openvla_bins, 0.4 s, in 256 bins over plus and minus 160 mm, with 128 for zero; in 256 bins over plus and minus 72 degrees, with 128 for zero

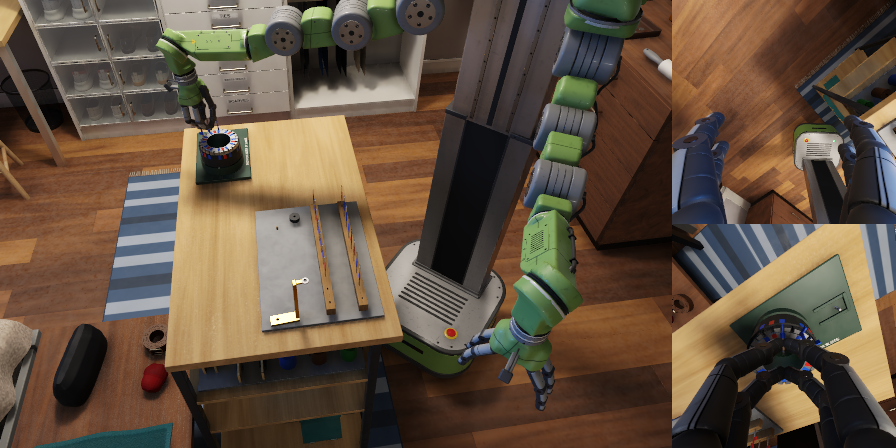R -393 -298 1545, 14 69 71, 35 -71 61, 0, tips 19 -6 146, 18 5 146, -18 5 145, -18 -5 145. L 306 271 933, 0 68 74, -82 -43 39, 126, tips 18 74 147, 18 -74 147, -18 -74 147, -18 74 147. Base. Camera 1908, 0 -68 -74

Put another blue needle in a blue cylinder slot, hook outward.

128 128 128 128 128 128 5 128 117 133 128 143 135 128 142 135 128 114 135 128 128 128 128 128 128 255 128 128 128 128 128 128 128 128 128 128 128 128 128 128 128
